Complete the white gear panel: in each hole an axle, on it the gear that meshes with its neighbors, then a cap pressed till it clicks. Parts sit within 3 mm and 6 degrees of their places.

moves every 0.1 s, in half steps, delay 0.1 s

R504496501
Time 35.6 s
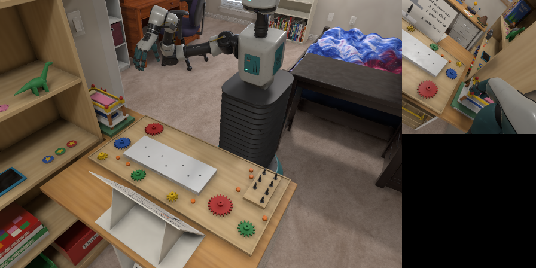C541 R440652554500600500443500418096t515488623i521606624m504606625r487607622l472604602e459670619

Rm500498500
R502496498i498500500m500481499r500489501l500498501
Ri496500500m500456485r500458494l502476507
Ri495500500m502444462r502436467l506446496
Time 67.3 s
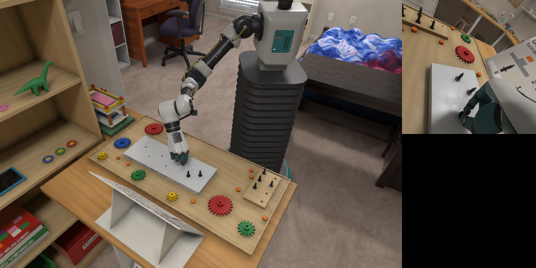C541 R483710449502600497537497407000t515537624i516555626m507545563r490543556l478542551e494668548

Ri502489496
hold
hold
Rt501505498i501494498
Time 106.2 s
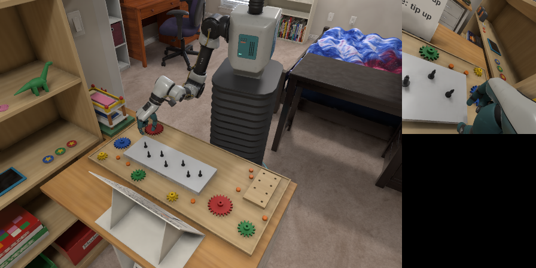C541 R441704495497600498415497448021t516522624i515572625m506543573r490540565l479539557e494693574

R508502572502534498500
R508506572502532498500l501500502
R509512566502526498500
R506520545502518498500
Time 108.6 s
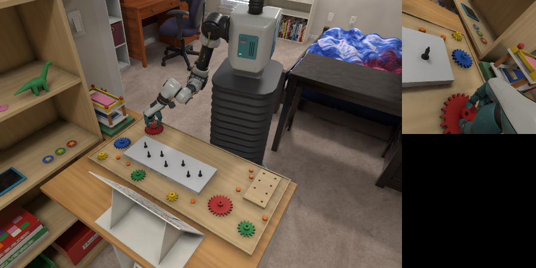C541 R443715514499600500403499475009t515529624i515563626m506543574r490540566l479539560e498693590

R501460496t500504499i501494498m500500499r500500499l500500499
R500438484500498500500t501510497i502491496m500500497r500500497l500500497
R498426467t502512496i502489496
R496432437502496502500t501512497i501490497m500500497r500500497l501500497
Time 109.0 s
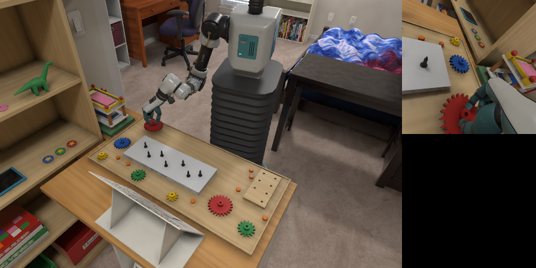C541 R443707512500600499403499474008t515529624i516561625m506543572r490540564l479539558e496693587

R494448412502494502500t501512497i501489497m500500497r500500497l501501497
R494468394500494502500m500500497r500500497
R493484392m500500497r500500497l500500498
R493498400500496502500m500500497r500500497l500500498
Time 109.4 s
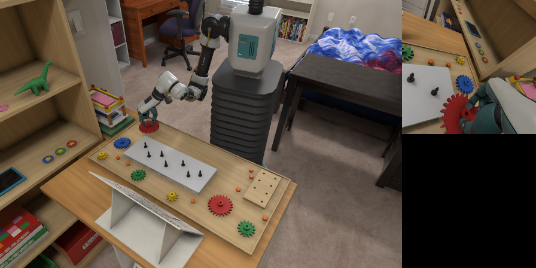C541 R441698494499600500404499471007t515530624i515561625m506544569r491540561l479540555e497694563

R493502416500496502500
R496508439m500500497r500501498l500501498
R497510461
R500508482m500500497
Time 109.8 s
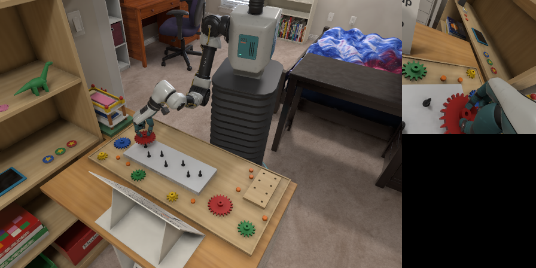C541 R439699478498600500405498469008t515530624i515561625m507544566r491540558l479540552e500690546

Rm500501498r499501499l500501499
hold
hold
R502496500m500501499r500501499
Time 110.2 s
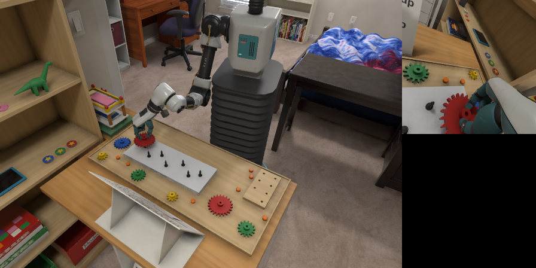C541 R439700477498600500405498469008t515530624i515561625m507545563r490541557l478541551e501690545

hold
R502498500498500500500
R502504502498502498500t502511497r500502499
R502512502
R502516502
R502514500
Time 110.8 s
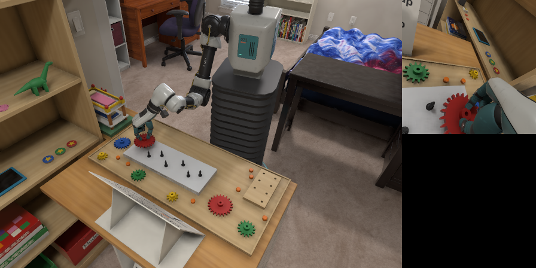C541 R439703477499600499405499470008t515530624i515561625m507546562r490543556l478542551e500690546

R502510500
R502504500
hold
hold
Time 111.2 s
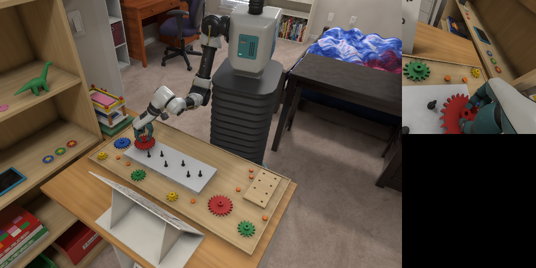C541 R439704477499600499405498470008t515530624i515561625m507546562r490543556l478542551e501690546

R502498502494498497500
R501494504489496494500
R501492504
R503494505
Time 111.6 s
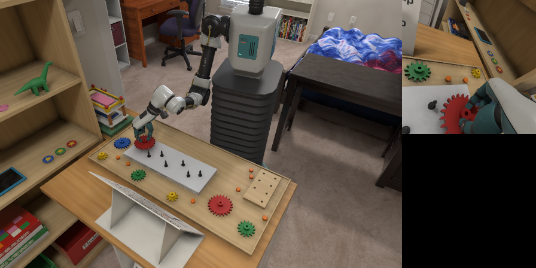C541 R439704477501600494405499469008t515530624i515561625m507546562r490543556l478542551e499691549

hold
R504500503
R502502500
R502504500
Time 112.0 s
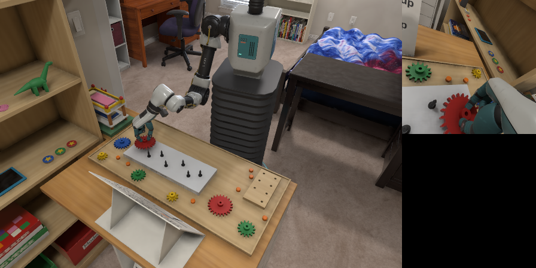C541 R439704477501600494405499469008t515530624i515561625m507546562r490543556l478542551e499691550

R502504500
R502504502
R502504502500500500500
hold
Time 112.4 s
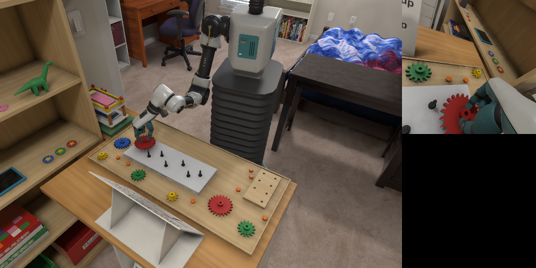C541 R439704477501600493405499469008t516530624i515561625m507546562r490543556l478542551e499691550

hold
R502498502
R502494502
R500492500
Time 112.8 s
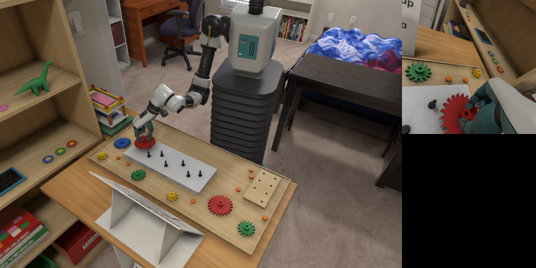C541 R439704477501600493405499469008t516530624i515561625m507546562r490543556l478542551e499691550

R500494500t500511497
hold
R502500502
R502502502
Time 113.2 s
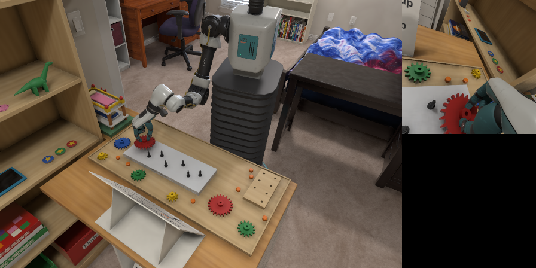C541 R439704477501600493405499469008t515530624i515561625m507546562r490543556l478542551e499691550

R502504502
R504504501
hold
hold
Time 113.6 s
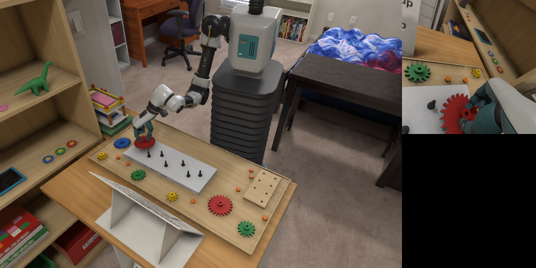C541 R439704477501600493405499469008t515530624i515561625m507546562r490543556l478542551e499691550

hold
R504498501502502500500
R504494501504506501500
R504492499
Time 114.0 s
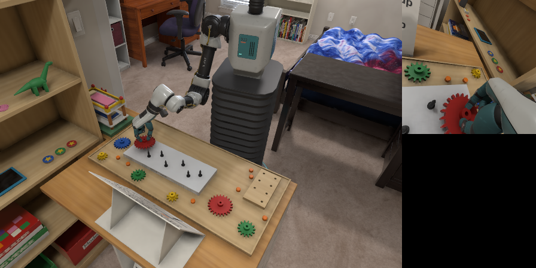C541 R439704477501600494405499469008t515530624i515561625m507546562r490543556l478542551e499691550

R506492499
R506496501
R504500503
R502502502
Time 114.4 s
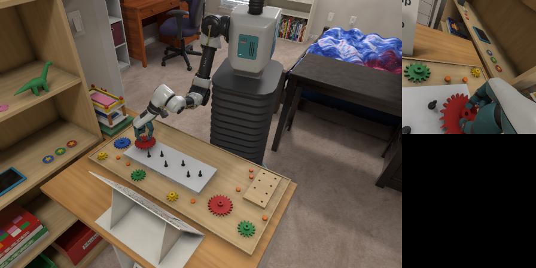C541 R439704477501600495404499471008t515530624i515561625m507546562r490543556l478542551e500691548

R502504500
R502504500
hold
hold
R502498502
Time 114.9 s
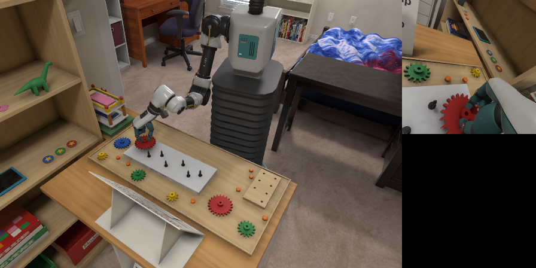C541 R439704477500600494404499471008t515530624i515561625m507546562r490543556l478542551e500691548

R502494500
R500492500
R500494500
R500496500
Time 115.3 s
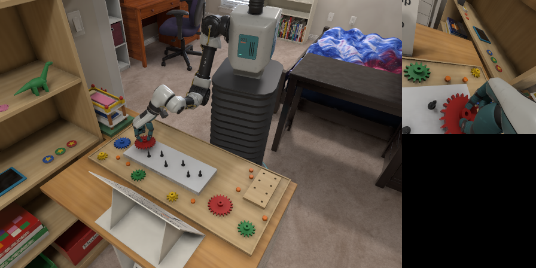C541 R439704477501600495404499471008t515530624i515561625m507546562r490543556l478542551e500691548

R502498500
R502502500
R502504502
R502504502
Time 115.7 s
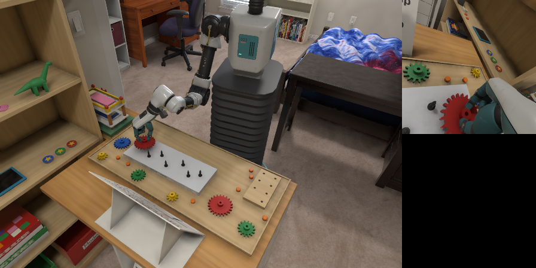C541 R439704477500600495404499471008t515530624i515561625m507546562r490543556l478542551e500691548

hold
hold
R502498502500502500500
R504494503
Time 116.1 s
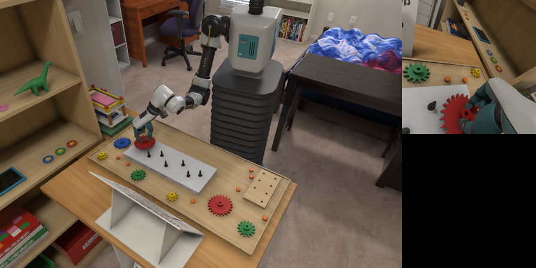C541 R439704477500600494404499472008t515530624i515561625m507546562r490543556l478542551e500691548

R504492503
R504494503
R504496503
R504500503
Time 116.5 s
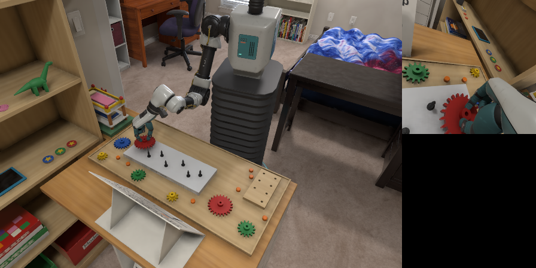C541 R439704477500600494404499472008t515530624i515561625m507546562r490543556l478542551e500691548

R504502503
R502504500t502512497i502489497
R502502500
hold
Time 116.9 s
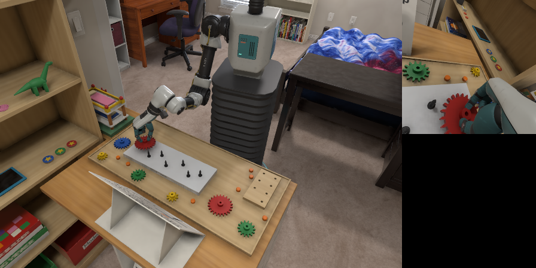C541 R439705477500600494404499472008t515530624i516562626m507546562r490543556l478542551e500691549

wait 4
R502496502
hold
hold
hold
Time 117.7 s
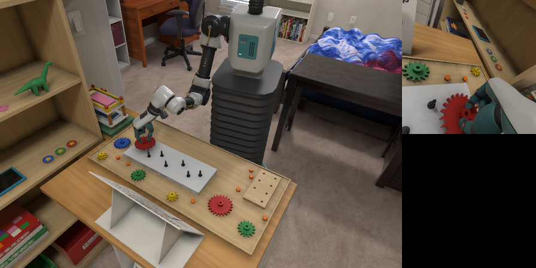C541 R439705477500600494404499472008t515531624i516562626m507546562r490543556l478542551e500691549

R504506503
R504516503
R504520501
R502516500
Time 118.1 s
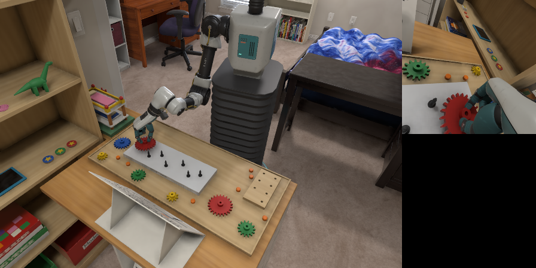C541 R439707478500600494404499472008t515531624i516562626m507546562r490543556l478542551e501692550

hold
hold
hold
Rt501505499i501494499
